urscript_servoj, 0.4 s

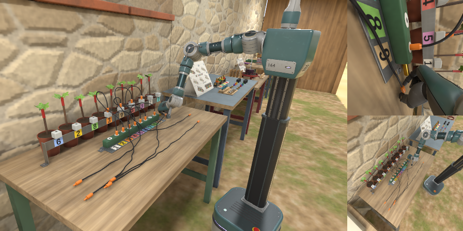R joints 56 72 -120 80 -142 70 -79, 231 -627 13, -60 -30 -74, 41 -91 3, 10, tips 13 29 124, 15 65 125, 6 43 75, -10 40 66, -21 39 60. Torso joints 829. Base. Camera 1205 360 558, -68 -63 -37, -70 72 6
servoj([0.9702, 1.2630, -2.1017, 1.3959, -2.4805, 1.2239, -1.3787])
rq_move(229)
set_thumb([0.013, 0.029, 0.124])
set_index([0.015, 0.065, 0.125])
set_middle([0.006, 0.043, 0.075])
set_ring([-0.010, 0.040, 0.066])
set_little([-0.021, 0.039, 0.060])
set_torso([0.829])
set_base([0.000, 0.000, 0.0000])

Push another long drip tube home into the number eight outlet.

servoj([0.9653, 1.2593, -2.1025, 1.3862, -2.4786, 1.2139, -1.3784])
rq_move(243)
set_thumb([0.015, 0.034, 0.124])
set_index([0.015, 0.060, 0.125])
set_little([-0.021, 0.039, 0.059])
set_base([0.000, 0.000, 0.0003])
